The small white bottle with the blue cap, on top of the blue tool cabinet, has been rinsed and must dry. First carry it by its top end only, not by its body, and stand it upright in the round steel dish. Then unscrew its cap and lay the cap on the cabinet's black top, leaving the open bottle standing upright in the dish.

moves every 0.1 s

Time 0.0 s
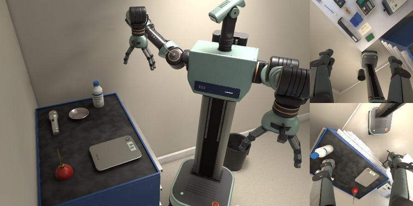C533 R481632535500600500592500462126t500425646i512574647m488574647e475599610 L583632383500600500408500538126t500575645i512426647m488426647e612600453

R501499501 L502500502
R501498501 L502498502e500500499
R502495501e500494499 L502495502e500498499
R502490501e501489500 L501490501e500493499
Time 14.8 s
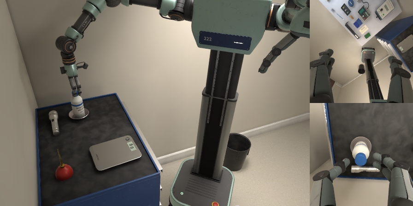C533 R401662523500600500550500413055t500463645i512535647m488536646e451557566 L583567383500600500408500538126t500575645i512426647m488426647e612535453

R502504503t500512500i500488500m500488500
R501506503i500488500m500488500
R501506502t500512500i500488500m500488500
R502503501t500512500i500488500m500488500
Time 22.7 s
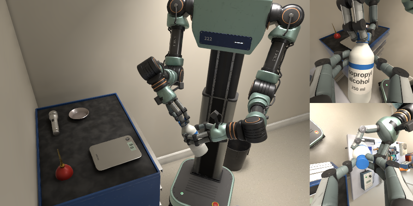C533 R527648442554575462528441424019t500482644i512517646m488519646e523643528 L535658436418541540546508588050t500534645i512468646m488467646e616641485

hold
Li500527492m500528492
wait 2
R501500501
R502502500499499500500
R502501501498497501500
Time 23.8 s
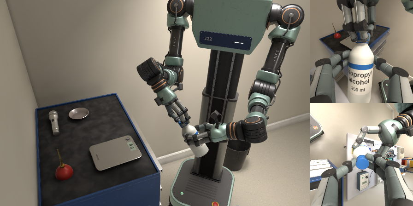C533 R527649441554575462537438431018t500482644i512517646m488519646e523643528 L535658436418541539546508588048t500532645i512468646m488467646e616641485

R501500501495493503500
R501500501495493503500
R501500501496493503500 L500498502
R501500501496493503500
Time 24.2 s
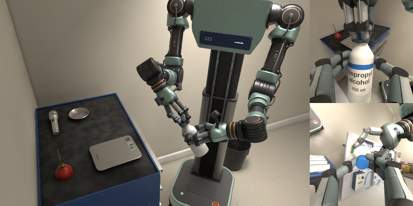C533 R527649441555575462545436438018t500482644i512517646m488518645e522643528 L535658436417541539546509589047t500533645i512469646m488468646e616641486

R501500501495493503500 L500498502501501500500
R501500501495493503500
R502500501495493503500
R502501501495493503500
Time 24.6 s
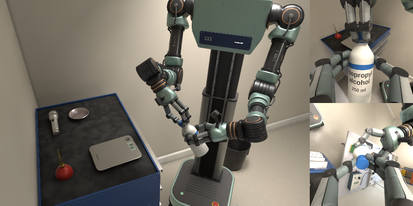C533 R527649441555574462551434445018t500482644i512517646m488518645e522643528 L535658436417540538545509589047t500533645i512469646m488468646e616641486

R501501501495493503500
R501501501495493504500
R501500501495492504500
R501500501494491504500
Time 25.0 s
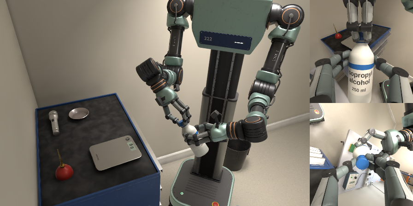C533 R527649441555575463557434451018t500482644i512517646m488518645e522643528 L535658436417540538545509589047t500533645i512469646m488468646e616641486

R501500501493490504500
R501501501491488506500
R501501501491487506500
R501500501494491504500
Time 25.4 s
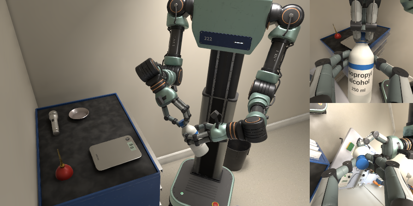C533 R526649441556574463568433469018t500482644i512516646m488519645e521643528 L535658436417540539546508589047t500532645i512469646m488468646e616641486

hold
hold
R501500500493490505500
R501500500485479510500
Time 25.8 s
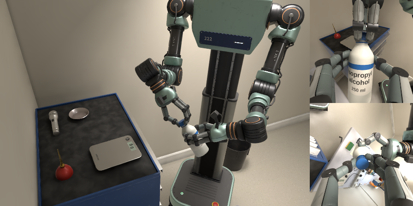C533 R526649441556574464572435477018t500482644i512516646m488519645e521643527 L535658436417540540546508588047t500532645i512469646m488468646e616641485

R500499500478468514500
R499499500475463516500
R499499500473461517500
R500499500476466516500
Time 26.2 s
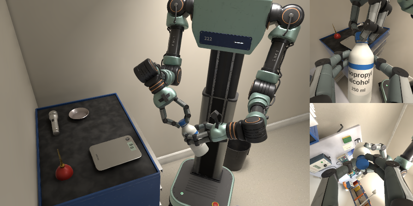C533 R526648441557575466582450528018t500482644i512516646m488519645e520642526 L535658436417540540546508588047t500532645i512469646m488468646e616641485

R501498500484478510500 L501499501
R501498501494491504500
R501499501
Rt500524488i500482492m500478490
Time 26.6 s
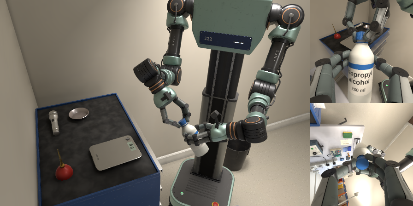C533 R526648441557575468576467557018t500482644i512516646m488519645e520641525 L535658436417540540546508588047t500533645i512469646m488468646e616641485

Rt500520491i500486494m500481492
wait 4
Lt500482495i500514497m500514497
L502498501t500499500i500501500m500501500
Lt500501500i500499500m500499500
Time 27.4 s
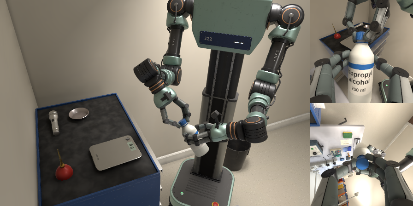C533 R526648441557575468576467556019t500482644i512516646m488519646e520641525 L535657436418540540546508588051t500534645i512467646m488466646e616641485

L503498500t500502500i500498500m500498500
L507496498t500502500i500497500m500497500
R500499501 L513493495t500507500i500492500m500493500
R494500505501502500500 L520489492t500517500i500483500m500483500
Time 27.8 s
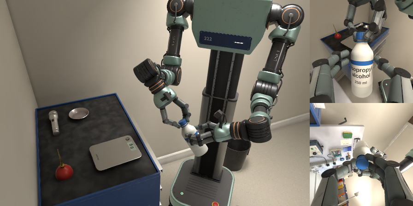C533 R526648441557575468576467556019t500482644i512516646m488519646e520641525 L538656434418540540546508588062t500540645i512461646m488461646e618641484

R487501510501505500500 L526487489t500515500i500486500m500486500
R478502517503508500500 L525487489t500509500i500491500m500492500
R471502523505511499500 L522489492t500502500
R463501528507513500500 L514492496
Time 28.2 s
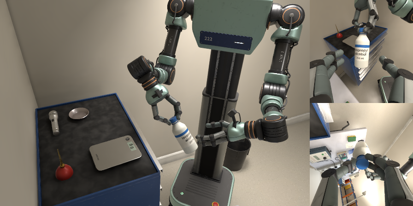C533 R516650448553577465582464544019t500482644i512516646m488519646e512643532 L548651430418540540546508588085t500552645i512450646m488450646e625641480

R456501532508515500500 L507495498
R454499532510516501500 L502497500
R455499530510516501500
R456498529511516501500
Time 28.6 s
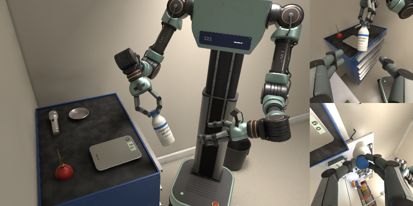C533 R496650460544583464590460519019t500482644i512516646m488519646e494641546 L549650429418540540546508588085t500552645i512450646m488450646e627640479

R457498528511517501500
R458498527510517502500
R458499527510516502500
R457499528510516502500
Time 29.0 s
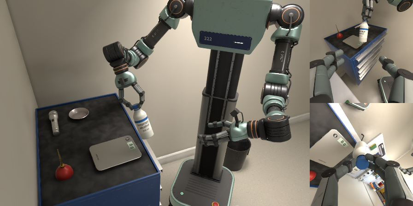C533 R478650472534589468592462491019t500482644i512516646m488519646e477633559 L549651429418540540546508588085t500552645i512450646m488450646e626640479

R458498527510516501500 L501499501
R458499527510517502500
R458499527510517502500
R458499527509517502500
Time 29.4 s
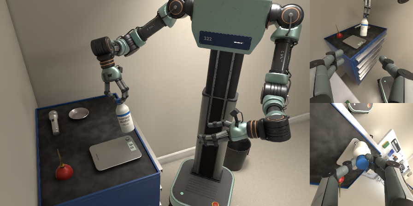C533 R459650483525593474587467464019t500482644i512516646m488519646e466621570 L549651429418540540546508588085t500552645i512450646m488450646e626640479

R458499528509517502500
R458499528509517502500
R458499529508517502500
R458499529508518502500
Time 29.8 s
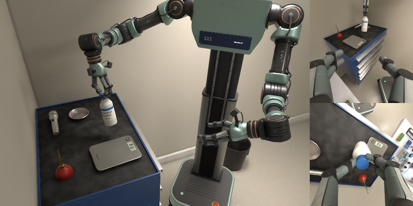C533 R441650494517597480576475440019t500482644i512516646m488519646e459608579 L549651429418540540546508588085t500552645i512450646m488450646e626640479

R457499530508518503500
R458499530508517503500
R457500532507518503500
R459502532506518503500t500522490i500484494m500479492
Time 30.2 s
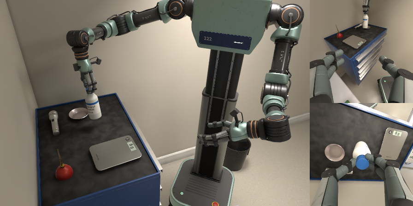C533 R422650507509599487558484420019t500482644i512516646m488519646e456599583 L549651429418540540546508588085t500552645i512450646m488450646e627640479

R458503534506519503500i500485494m500480492
R460505534506518504500i500484494m500479492
R463507533506517504500t500520491i500485494m500480492
R469508529504515504500
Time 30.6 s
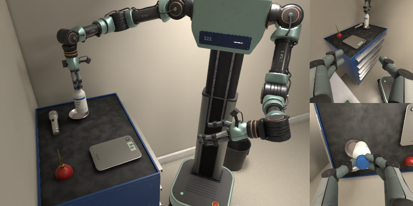C533 R406653519503600493539493408019t500482644i512516646m488519646e455594585 L549650429418540540546508588085t500552645i512450646m488450646e627640479

R479507521502511503500t500524489i500483493m500478491
R490503512501506502500t500520491i500485494m500480492
R499500505
hold
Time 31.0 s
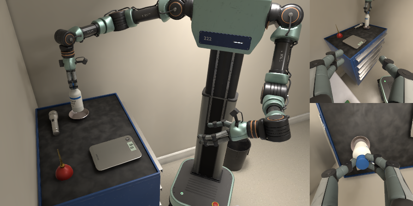C533 R400655525500600495529495404019t500482644i512516646m488519646e455593585 L549651429418540540546508588085t500552645i512450646m488450646e627640479

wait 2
R502498501
hold
L502499500
hold
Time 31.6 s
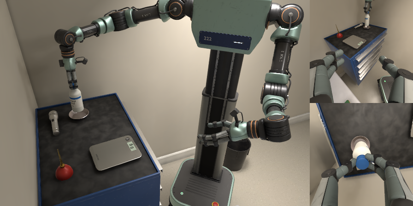C533 R400655524500600495529495404019t500482644i512516646m488519646e455593585 L549651429418540540546508588085t500552645i512450646m488450646e627640479

hold
hold
R502505501
R502511502501500501500
R503516501
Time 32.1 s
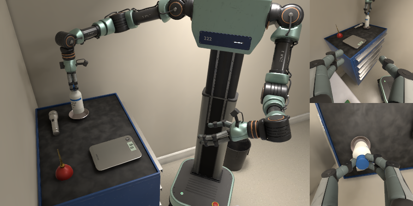C533 R400659525500600496529496404019t500482644i512516646m488519646e456595585 L549651429418540540546508588085t500552645i512450646m488450646e627640479

R503516501501500501500
R503515501501500501500
R502511501
R502507501
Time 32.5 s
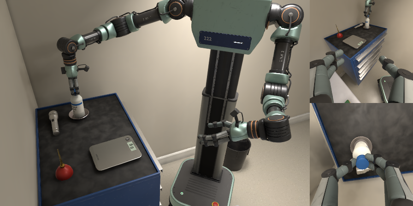C533 R400665524499600497529498404019t500482644i512516646m488519646e457600583 L549651429418540540546508588085t500552645i512450646m488450646e627640479

R502504501
hold
R502500501
Ri500486495
Rt500522490i500484494m500479491
Rt500525488i500482493m500476490
Rt500528485i500479491m500474488
Rt500529484i500478490m500473487
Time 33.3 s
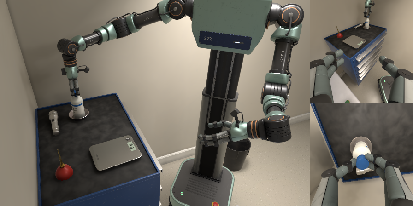C533 R401666524499600497529497404018t500482644i512516646m488519646e457602583 L549651429418540540546508588085t500552645i512450646m488450646e627640479

R502502501
R501505501501500500500t500529485
R501506501
R502506501502500499500
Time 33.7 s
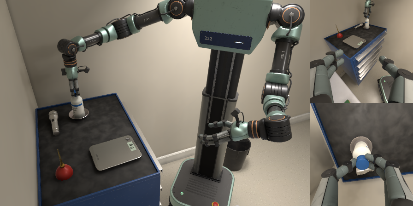C533 R401666524499600498529498404018t500482644i512516645m488519645e458603582 L549650429418540540546508588085t500552645i512450646m488450646e627640479

R501507501
R501508501502497499500
R501508502501484499500
R501508502501469499500
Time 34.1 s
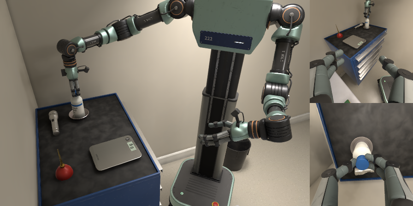C533 R401666524499600499543500410018t500482644i512516645m488519645e458605580 L549651429418540540546508588085t500552645i512450646m488450646e626640479

R500509502501460500500
R500509501500458500500
R500509501500458499500t500530483i500478490m500476490
R500509501501458499500
